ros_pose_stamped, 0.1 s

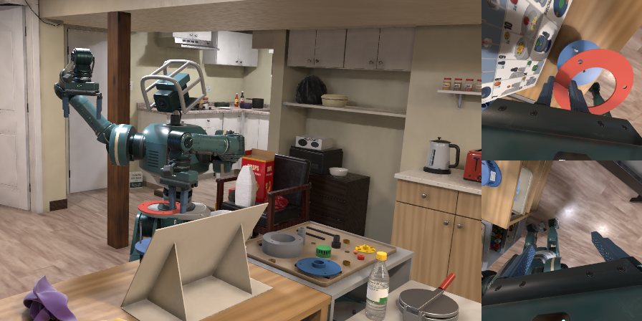R 297 -293 467, 0 0 -100, 0 -100 0, 110. L 612 125 231, 0 -1 -100, -43 -90 1, 29. Base. Camera 2036 378 652, -98 -5 -18, -6 100 5
right_pose: {position: {x: 0.2969, y: -0.2926, z: 0.4669}, orientation: {x: 1.000, y: 0.000, z: 0.000, w: 0.000}}
right_gripper: {position: 0.1100}
left_pose: {position: {x: 0.6119, y: 0.1253, z: 0.2310}, orientation: {x: 0.975, y: -0.223, z: 0.001, w: 0.003}}
left_gripper: {position: 0.0286}
base: {forward: 0.0000, left: 0.0000, turn_left: 0.000}

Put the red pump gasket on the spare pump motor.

right_pose: {position: {x: 0.2967, y: -0.2920, z: 0.4671}, orientation: {x: 1.000, y: 0.000, z: 0.000, w: 0.000}}
left_pose: {position: {x: 0.6209, y: 0.1197, z: 0.2150}, orientation: {x: 0.975, y: -0.223, z: 0.005, w: 0.003}}
left_gripper: {position: 0.0204}
base: {forward: -0.0001, left: 0.0002, turn_left: 0.000}
